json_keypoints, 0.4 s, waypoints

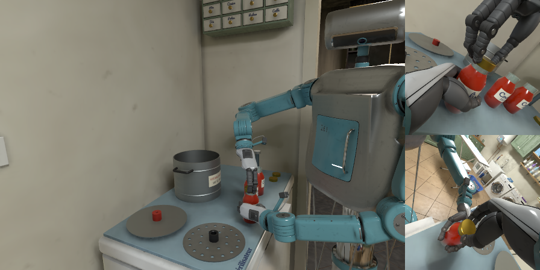R 382 -71 143, 0 -1 -100, 20 98 -1, 36, tips 16 20 124, 23 71 125, 7 71 124. L 366 -96 57, -39 -88 -28, -92 40 0, 22, tips 15 -30 122, 21 -69 124, 5 -64 125. Base. Camera 664 720 504, -14 -97 -19, -99 15 -4
{"right": {"points": [382.2, -69.1, 263.0, 376.8, -98.5, 143.4, 388.1, -43.1, 142.7], "thumb": [16.2, 19.6, 124.3], "index": [23.5, 71.5, 125.2], "middle": [6.9, 70.6, 124.3]}, "left": {"points": [411.9, 9.1, 90.1, 346.4, -88.1, 56.9, 384.7, -104.8, 56.7], "thumb": [15.2, -30.1, 122.0], "index": [21.0, -69.4, 123.6], "middle": [4.6, -64.4, 124.5]}, "base": [0.0, 0.0, 0.000]}

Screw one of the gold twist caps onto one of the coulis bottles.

{"right": {"points": [383.4, -69.2, 261.8, 365.2, -82.8, 142.1, 400.2, -59.6, 141.5], "thumb": [17.2, 46.6, 117.3], "index": [21.8, 56.8, 121.5], "middle": [5.9, 61.7, 122.3]}, "left": {"points": [412.0, 9.6, 90.4, 353.6, -90.6, 56.7, 378.2, -101.3, 56.6], "thumb": [17.2, -50.8, 115.5], "index": [20.0, -56.7, 121.6], "middle": [4.8, -52.6, 118.9]}}
